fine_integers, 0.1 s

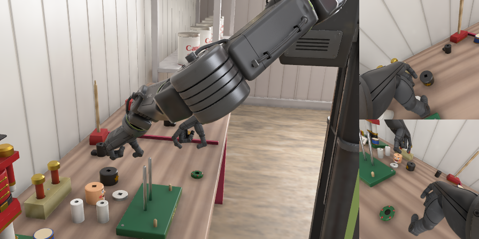R 337 -2 58, -6 32 -94, 99 12 -2, 27, tips 13 12 91, 13 67 92, 5 37 61, -8 34 54, -18 33 49. L 482 160 93, -6 -29 -95, -100 -6 8, 30, tips 13 -10 92, 13 -69 93, 6 -37 62, -9 -34 55, -18 -33 50. Base. Camera 180 959 507, 18 -92 -34, -98 -20 1
33671,-154,5823,-19000,-21442,-3002,2745,1259,1191,9116,1281,6725,9248,536,3667,6083,-825,3394,5436,-1778,3284,4903,48225,15953,9261,21043,-19573,2324,2999,1285,-1020,9181,1284,-6892,9286,560,-3665,6178,-857,-3389,5487,-1788,-3259,4971,0,0,0

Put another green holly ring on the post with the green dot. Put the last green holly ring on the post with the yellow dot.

31196,4204,3633,-18504,-21969,-3022,2676,1265,1245,9119,1274,6709,9164,528,3661,6162,-833,3408,5425,-1750,3278,4895,47932,22992,8308,22123,-18707,2542,2884,1278,-1199,9183,1276,-6705,9221,502,-3663,6093,-807,-3389,5401,-1748,-3310,4886,3,-23,-1
